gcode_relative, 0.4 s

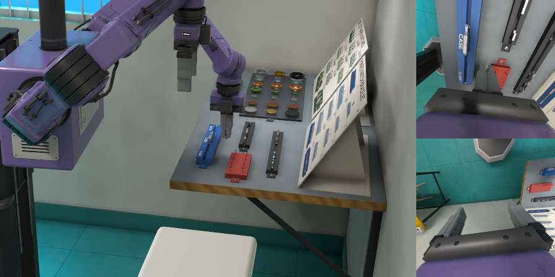R 387 -173 391, 0 0 -100, 0 100 0, 94. L 458 287 73, 1 0 -100, 100 -7 1, 4. Base. Camera 530 -1562 868, -6 91 -40, 100 8 3

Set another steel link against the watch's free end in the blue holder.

T2 G91 G1 X-32.3 Y-1.1 Z-11.4 A0.0 B0.0 C0.0 S0.3
